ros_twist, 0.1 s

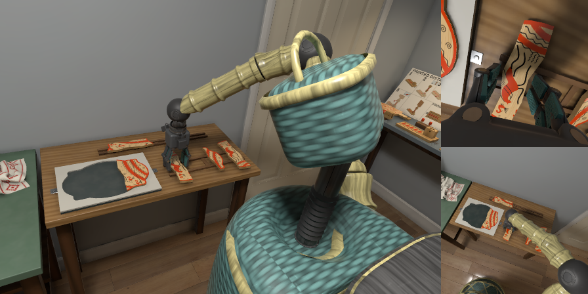R 729 -55 813, 0 0 -100, 1 -100 0, 64. Base. Camera -160 361 1516, 70 -49 -53, -50 -85 12

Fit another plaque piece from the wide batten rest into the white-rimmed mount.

twist: {linear: {x: 0.003, y: 0.001, z: -0.003}, angular: {x: 0.00, y: 0.00, z: 0.00}}
gripper: {position: 0.047}
cmd_vel: {linear: {x: 0.000, y: 0.000}, angular: {z: 0.00}}
